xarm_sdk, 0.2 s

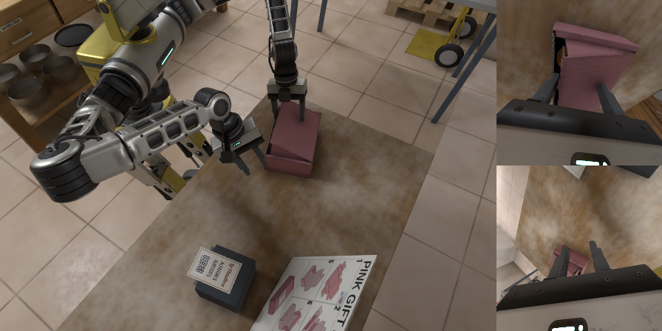R 432 -235 202, 42 1 -91, -78 -51 -37, 38. L 470 38 106, 19 -21 -96, 98 1 19, 72. Base. Camera 552 -661 846, -17 54 -82, 96 27 -2
right.set_servo_cartesian([431.7, -235.3, 201.6, -157.9, -12.3, -61.6])
right.set_gripper_position(294)
left.set_servo_cartesian([470.0, 38.4, 106.5, 168.7, 11.8, 88.0])
left.set_gripper_position(560)
base.move(0.0, 0.0, 0.0)

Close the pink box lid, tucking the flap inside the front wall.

right.set_servo_cartesian([431.8, -235.0, 200.9, -157.9, -12.2, -61.6])
left.set_servo_cartesian([460.1, 38.9, 100.7, 174.9, 11.8, 89.2])
left.set_gripper_position(666)
base.move(0.0, -0.1, 0.0)
